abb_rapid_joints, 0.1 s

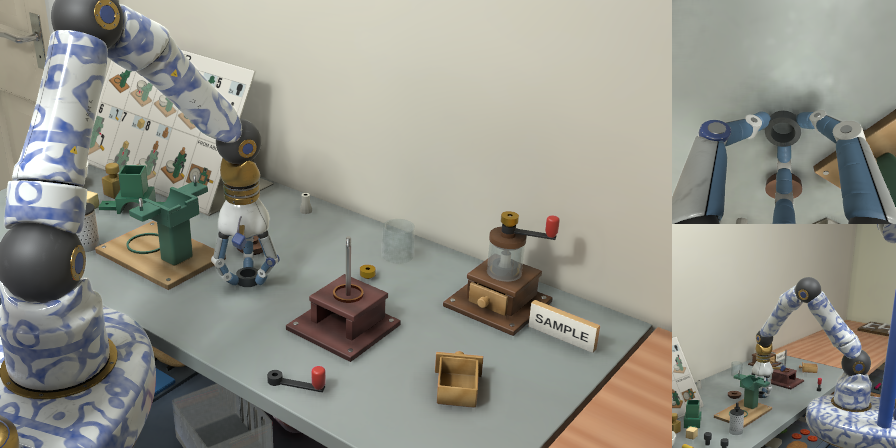R joints -13 33 -33 118 29 37 -121, 449 -104 877, 0 -1 -100, 15 99 -1, 36, tips 0 -26 146, 22 12 146, -23 14 146. Torso joints 539. Base. Camera -769 -728 1708, 82 31 -47, 35 -94 0
MoveAbsJ [-12.6,32.6,-33.0,117.9,28.5,37.1,-120.6], vmax, fine, tool0;
g_MoveTo 36.2;
Set_thumb [0.0,-26.4,146.4];
Set_index [21.5,12.2,146.3];
Set_middle [-23.3,13.9,146.4];
Set_torso [538.5];
Set_base [0.0,0.0,0.0];

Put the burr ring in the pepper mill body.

MoveAbsJ [-13.3,31.4,-34.0,117.7,27.3,38.5,-119.7], vmax, fine, tool0;
g_MoveTo 21.2;
Set_thumb [0.0,-17.7,143.6];
Set_index [9.9,5.7,141.7];
Set_middle [-12.0,7.1,141.9];
